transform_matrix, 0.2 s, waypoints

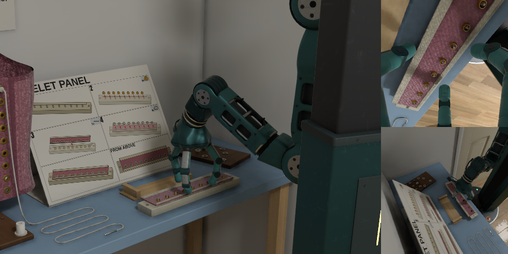R 307 174 793, -8 -4 -100, -92 -38 9, 78, tips 0 -51 152, 41 23 153, -39 22 152. Base. Camera -1028 729 1391, 88 -36 -30, -37 -93 3
matrix: 0.385 -0.919 -0.079 0.307 -0.923 -0.383 -0.037 0.174 0.003 0.087 -0.996 0.793; gripper: 0.078; thumb: 0.000 -0.051 0.152; index: 0.041 0.023 0.153; middle: -0.039 0.022 0.152
base: 0.000 0.000 0.000

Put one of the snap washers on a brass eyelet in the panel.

matrix: 0.306 -0.949 -0.073 0.333 -0.952 -0.304 -0.034 0.160 0.010 0.080 -0.997 0.815; gripper: 0.053; thumb: 0.000 -0.037 0.143; index: 0.029 0.016 0.138; middle: -0.027 0.015 0.136
